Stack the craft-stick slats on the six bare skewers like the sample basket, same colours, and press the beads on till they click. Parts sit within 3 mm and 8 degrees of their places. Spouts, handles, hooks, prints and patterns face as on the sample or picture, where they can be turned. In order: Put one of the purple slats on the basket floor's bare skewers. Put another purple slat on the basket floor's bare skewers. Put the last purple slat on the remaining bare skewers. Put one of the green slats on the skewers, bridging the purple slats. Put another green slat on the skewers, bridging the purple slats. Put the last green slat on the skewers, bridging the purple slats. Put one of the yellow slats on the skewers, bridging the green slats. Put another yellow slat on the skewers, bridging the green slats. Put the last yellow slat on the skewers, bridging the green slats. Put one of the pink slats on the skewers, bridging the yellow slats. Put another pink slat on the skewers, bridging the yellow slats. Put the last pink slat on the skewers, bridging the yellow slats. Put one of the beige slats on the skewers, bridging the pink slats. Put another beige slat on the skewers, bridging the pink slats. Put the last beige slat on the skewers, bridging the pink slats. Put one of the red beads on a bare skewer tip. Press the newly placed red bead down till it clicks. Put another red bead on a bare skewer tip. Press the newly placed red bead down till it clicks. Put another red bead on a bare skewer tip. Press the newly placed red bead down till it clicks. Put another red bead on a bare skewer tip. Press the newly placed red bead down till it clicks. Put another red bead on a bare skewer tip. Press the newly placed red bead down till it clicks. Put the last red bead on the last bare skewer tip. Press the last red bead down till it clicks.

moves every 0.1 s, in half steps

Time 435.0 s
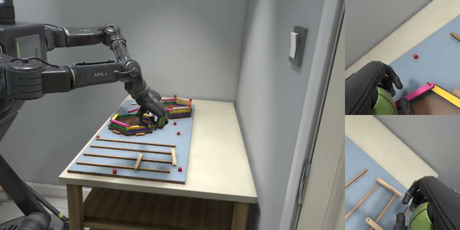C521 R487611499487599508599513507009t518530606i518564608m507544574r490540566l478539560e409559446 L484627583503600499400503506009t518470606i518436607m506456573r490459563l478460557e425549649

L478464550502514500500i500501500r499500502
L468472572500520502500e440482567
L463480585500524502500m500500501r500501501l501501501e426486574
L463486587500524502500r500501501e422494568
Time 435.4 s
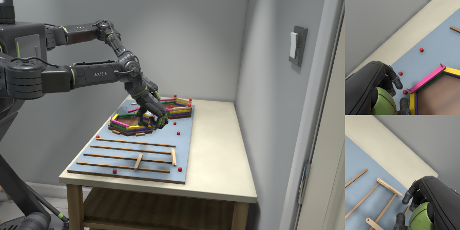C521 R487611499487599508599513507009t518530606i518564608m507544574r490540566l478539560e409559446 L479621594502600499402502517008t518470606i518436607m506457574r490459564l478460558e413546663

L463496585500524502500e419512564
L465504585500526502500r500500501e417524558
L463516587502526502500r500500501
L465522587502526500500
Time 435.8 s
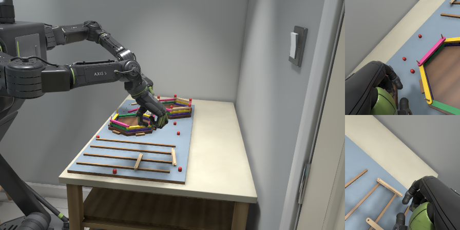C521 R487610500487599508599513507009t518530606i518564608m507544574r490540566l478539560e410558446 L471621613501600499406501535008t518470606i518436607m506457574r490459566l479461559e395549675

L463532587502526500500e429526530
L463538585500526500500
L466546578502524502500
L473548564502520500500
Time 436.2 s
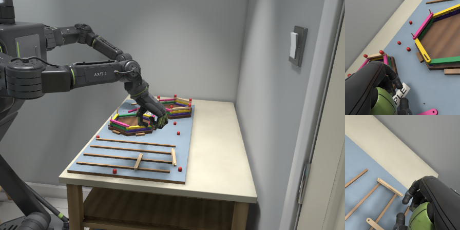C521 R487610500487599508599513507009t518530606i518564608m507544574r490540566l478539560e410559446 L463631634500600499415500553008t518470606i518436607m506457574r490460566l479461559e381554681

L480546545502514500500
L488538527502508500500
L493524511
L496514502500502500500
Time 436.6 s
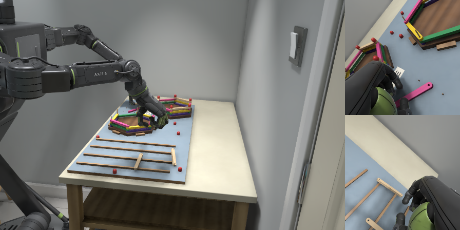C521 R487611500487599508599513507009t518530606i518564608m507544574r490540566l478539560e410559446 L460639641499600500419499559008t518470606i518436607m506457574r490460566l479461559e380555681

L496504498
hold
hold
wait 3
L498496496
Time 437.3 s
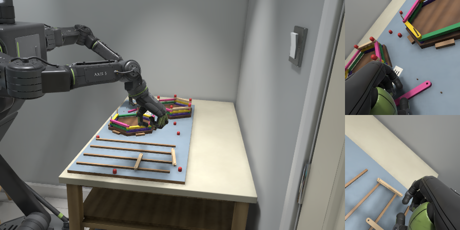C521 R487611500487599507599513507009t518530606i518564608m507544574r490540566l478539560e410559446 L460640641499600500419500559008t518470606i518436607m506457574r490460566l479461559e380555681

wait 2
L498496498
hold
L498498498
L500506498502504498500
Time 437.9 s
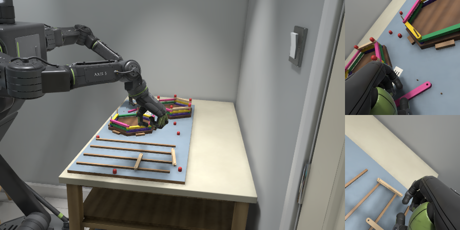C521 R487611500487599508599513507009t518530606i518564608m507544574r490540566l478539560e410559446 L460640641499600500419500559008t518470606i518436607m506457574r490460566l479461559e380555681

L500514500504506498500
L498516500
L498514500
L498510498
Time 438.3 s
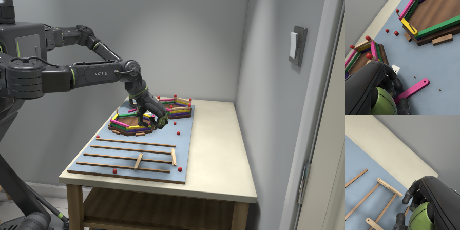C521 R487611500487599507599513507009t518530606i518564608m507544574r490540566l478539560e410559446 L460644641500600501421499561008t518470606i518436607m506457574r490460566l479461559e382556680

L498508498
hold
hold
Lt500495500i501504501
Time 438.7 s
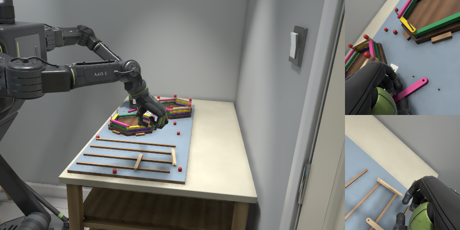C521 R487611500487599508599513507009t518530606i518564608m507544574r490540566l478539560e410559446 L460645641500600501421499561008t518470606i518437607m506457574r490460566l479461559e383556680

hold
Li500505500
Li500505500
Li500505500
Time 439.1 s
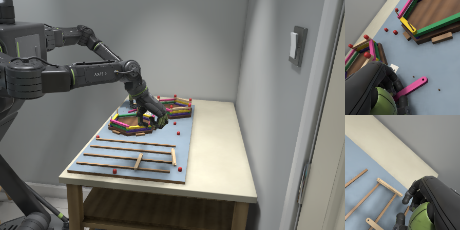C521 R487611500487599508599513507009t518530606i518564608m507544574r490540566l478539560e410559446 L460645641500600501421499561002t518465606i518441608m506457574r490460566l479461559e383556680

Lt500502499i500501499
Lt501499498i501503498m500500497r500500497l500500498
Lt501497498
Li501504498m500500497r500500497l501500497
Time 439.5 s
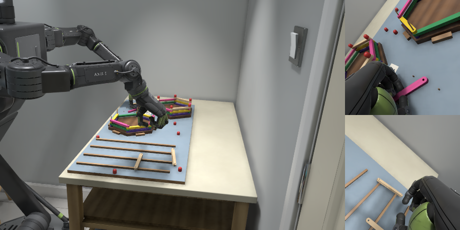C521 R487611500487599507599513507009t518530606i518564608m507544574r490540566l478539560e410559446 L460645641500600501421499561002t518466605i519442607m506456572r490460564l479461558e383556680

Lt500496499m500500497r500500497
Lm500500497r500500497l501499498
Lm500500497l500500498
Lm500500497r500500497l500500498
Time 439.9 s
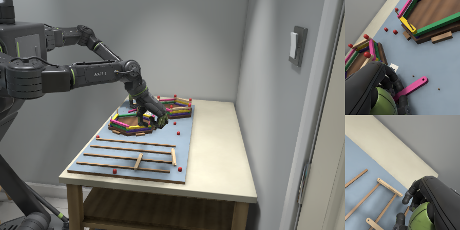C521 R487611500487599507599513507009t518530606i518564608m507544574r490540566l478539560e410559446 L460645641500600501421499561001t518465606i519442607m506456568r490460561l479460555e383556680

L498496498t500497499i500504499m500500497l500500498
L498490498t500498499m500500497r500499497l500499498
L498480496i500503499m500499498
L497462488500504500500
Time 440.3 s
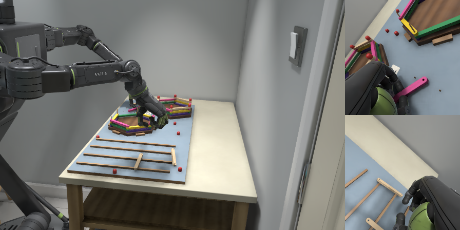C521 R487611500487599507599513507009t518530606i518564608m507544574r490540566l478539560e410559446 L460642641500600501421499561001t518466606i518442608m506456565r490459558l478459553e382556680

L494448473500510500500t500498500m500499500r500499500
L490440451500518500500m500500501r500499501l500500501
L486440429500526500500t500499500m500500502
L485446417500530500500t500498499r500500501
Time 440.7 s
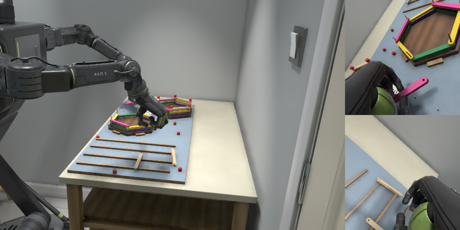C521 R487610500487599507599513507009t518530606i518564608m507544574r490540566l478539560e410559446 L458630629500600501431499572002t518466606i518442608m506456566r490458559l478459553e381555681

L485454413498532502500r500500501
L487462413498532502500l501500501
L485470415500532500500m500500501
L484480422500528500500r500500501e546488480
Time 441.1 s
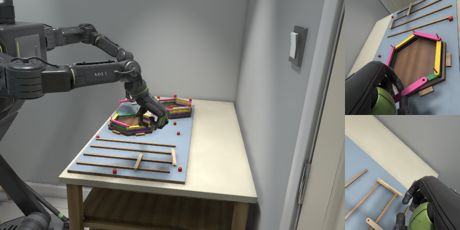C521 R487611500486599508599513507009t518530606i518564608m507544574r490540566l478539560e410559446 L456624611500600501450499586002t518466606i518442608m507456567r490458560l479459554e388553678

L487488435498524500500e544486479
L492496453498518500500
L494502471500510502500
L495508486
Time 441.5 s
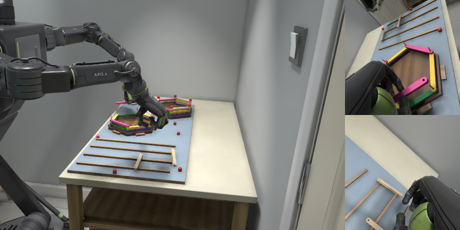C521 R487611500487599508599513507009t518530606i518564608m507544574r490540566l478539560e410559446 L455623602499600500460499592002t518466606i518442608m507456567r490458560l479459554e396551675

L496512496
L498516500
L498514500
L498510498
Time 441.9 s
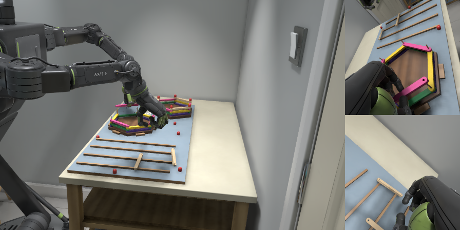C521 R487611500487599508599513507009t518530606i518564608m507544574r490540566l478539560e410559446 L454627603499600500459499591002t518466606i518442608m507456567r490458560l479459554e397552674

L498504498
hold
hold
L498502500500500498500
L500504502500498496500
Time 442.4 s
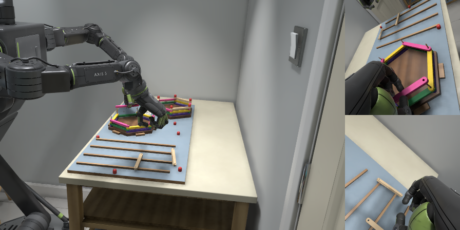C521 R487611500487599508599513507009t518530606i518564608m507544574r490540566l478539560e410559446 L455628602499600500459499591002t518466606i518442608m507456567r490458560l479459554e397552674

L498504502
L498502500
L498504500
L498504498
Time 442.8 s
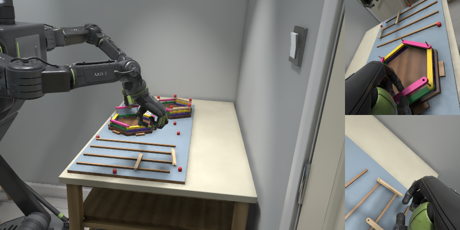C521 R487611500487599508599513507009t518530606i518564608m507544574r490540566l478539560e410559446 L455629603500600500459500591002t518466606i518442608m507456567r490458560l479459554e397553674

L498504498
L498504498
hold
hold
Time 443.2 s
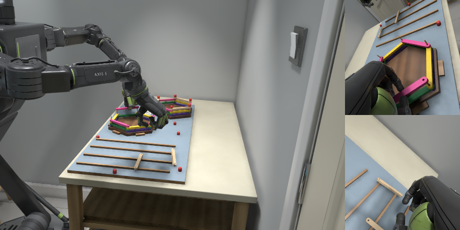C521 R487611500487599508599513507009t518530606i518564608m507544574r490540566l478539560e410559446 L455630603500600500459500591002t518466606i518443608m507456567r490458560l479459554e397553674

L498498500
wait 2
L498504498
L496510500500500502500
L496516500
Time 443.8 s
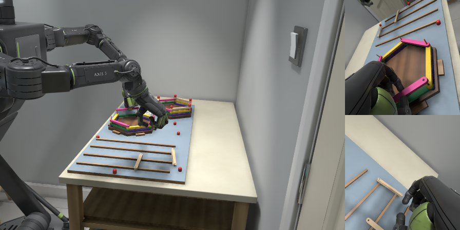C521 R487611500487599508599513507009t518530606i518564608m507544574r490540566l478539560e410559446 L455632603500600500459500591002t518466606i518442608m507456567r490458560l479459554e397553674

L498518500
L498514498
L498508498
L498504498
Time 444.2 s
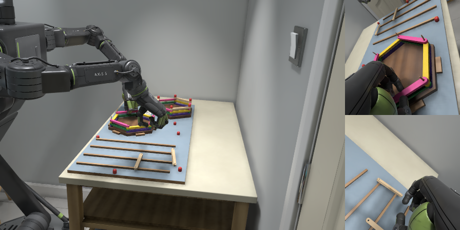C521 R487611500487599508599513507009t518530606i518564608m507544574r490540566l478539560e410559446 L455635603499600500459500591002t518466606i518442608m507456567r490458560l479459554e398555673

hold
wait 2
L498496500t500499500i500501500
L498494500t500499500i500501500
Lt500502500i500498500
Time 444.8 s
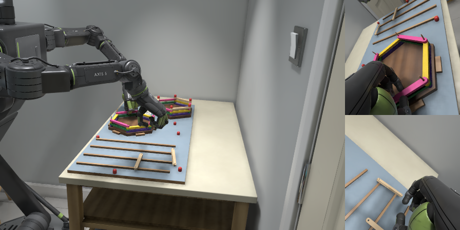C521 R487611500487599508599513507009t518530606i518564608m507544574r490540566l478539560e410559446 L455635603499600500459500591002t518466606i518442608m507456567r490458560l479459554e398555673

L498494498t500505500i500496499
L498490498
L498486498t500502500i499496500m500500501r500500501l500500501
L498478498m500501504r500501503
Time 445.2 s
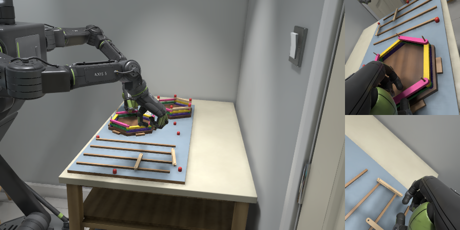C521 R487611500487599508599513507009t518530606i518564608m507544574r490540566l478539560e410559446 L455634603499600500459500591009t518471606i518438607m507456568r490458560l479459555e398554674

L498472502m500501505r500502503l500500502
L499470512500498500500m500501505r500502503
L502476528500496500500m500500502r500500502l500500502
L504484554500494500500m500500502r500500502
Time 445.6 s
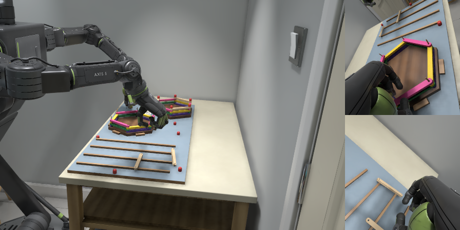C521 R487611500487599508599513507009t518530606i518564608m507544574r490540566l478539560e410559446 L455628606499600500458500591008t518470606i518437608m507457573r491460564l479459557e395553675

L508488581500490500500l500500502
L508494595500490500500r500500502l500501501
L510496599500490500500l500502502
L512498599500488500500
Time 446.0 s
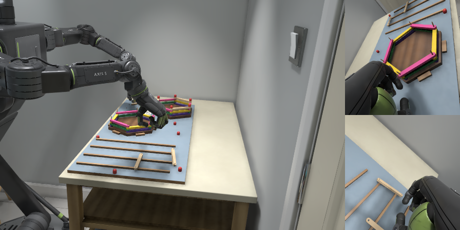C521 R487610500487599508599513507009t518530606i518564608m507544574r490540566l478539560e410559446 L457627622499600500452500588008t518470606i518437608m507457574r491460566l478460558e385555680

L512498597502488500500
L510502597502488500500
L510506597500488500500
L510514597500488500500
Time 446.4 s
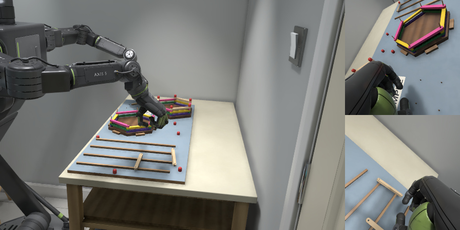C521 R487611500487599508599513507009t518530606i518564608m507544574r490540566l478539560e410559446 L460628647499600500443500582008t518470606i518437608m507457574r491460566l478461560e379555681

L510520595502488500500
L509530587502490500500e516500497
L508536575500492500500e525502494
L506534553500494498500e525504494
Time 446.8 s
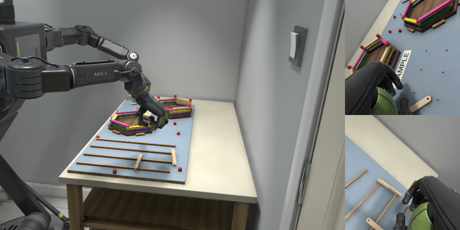C521 R487610500487599507599513507009t518530606i518564608m507544574r490540566l478539560e410559446 L462635666499600499437500578008t518470606i518437608m507457574r491460566l478461560e382556680

L501530532
L501518512502498500500
L498510502
L498502498
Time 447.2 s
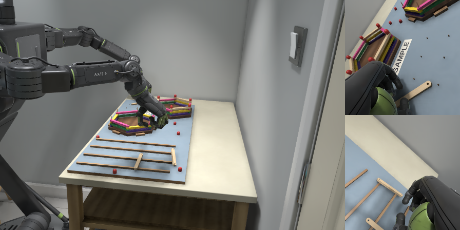C521 R487611500487599508599513507009t518530606i518564608m507544574r490540566l478539560e409559446 L463640670499600500436500577008t518470606i518437608m507457574r491460566l478461560e385557679

hold
L498498498
hold
L498498498
L498506498
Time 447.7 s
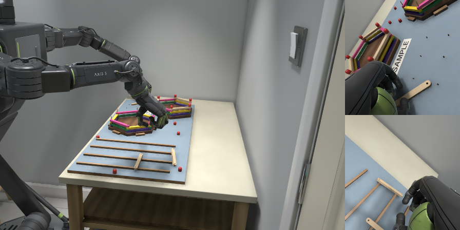C521 R487611500487599507599513507009t518530606i518564608m507544574r490540566l478539560e410559446 L463640670499600500436499577008t518470606i518437608m507457574r491460566l478461560e385557679

L498514498500500498500
L498516498
L498512500
L498510500
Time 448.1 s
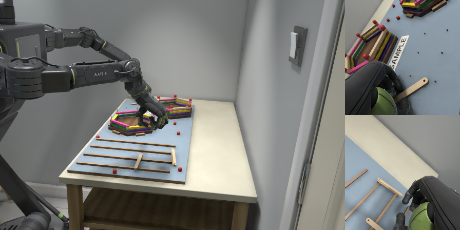C521 R487611500487599507599513507009t518530606i518564608m507544574r490540566l478539560e410559446 L463644670500600500436500577008t518470606i518437608m507457574r491460566l478461560e386558679

L498506498
L498502498
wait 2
Lt500495500i501504500
hold
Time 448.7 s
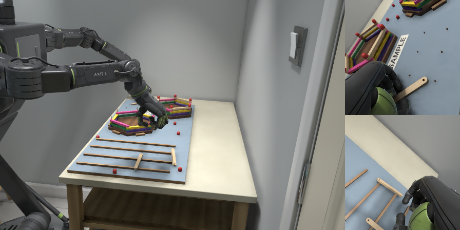C521 R487611500487599508599513507009t518530606i518564608m507544574r490540566l478539560e410559446 L463645670500600500436500577007t518469606i518437607m507457574r491460566l478461560e387558679

Li501505500
Li500504500
Lt500498500i500504500
Lt500502500i500501500
Lt500500499i500502499m500500499r500500498l501499499
Lt500498498i500503498m500500497r500500497l501500497
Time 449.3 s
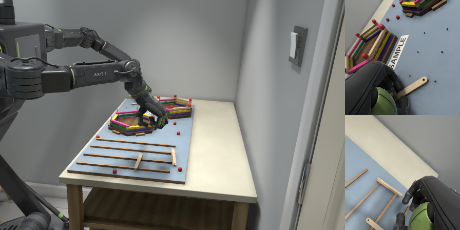C521 R487611500487599508599513507009t518530606i518564608m507544574r490540566l478539560e410559446 L463645670500600500436500577002t518467606i518441608m507457574r491460566l479461559e387558679

hold
Lt501496499i501504499m500500497r500500497l501500497
Lt500497499m500500497r500500497l501500497
Li501504499m500500497
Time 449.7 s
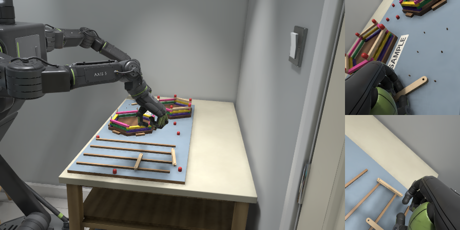C521 R487611500487599508599513507009t518530606i518564608m507544574r490540566l478539560e410559446 L463645670500600500436500577001t518465606i519442607m507457570r491460562l480461556e387558679

Lt500497499i501505499m500500497r499500497l500500498
L496498498m500500497r499500497l500500498
L496492498t500498499i500504499m500500497l500499498
L496484498r500499498
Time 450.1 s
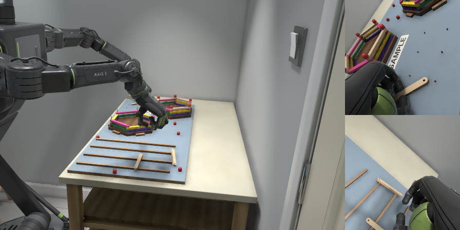C521 R487611500487599508599513507009t518530606i518564608m507544574r490540566l478539560e410559446 L463645670500600500436500577001t518465606i519442608m507457567r490460559l479461553e387558679

L499468490502506500500t500498499i500503498m500499499l500499500
L502454476500512500500r500498500l500499500
L505446456500522500500i500502499m500499501l500499501
L507446440500532500500r500499501l500500501
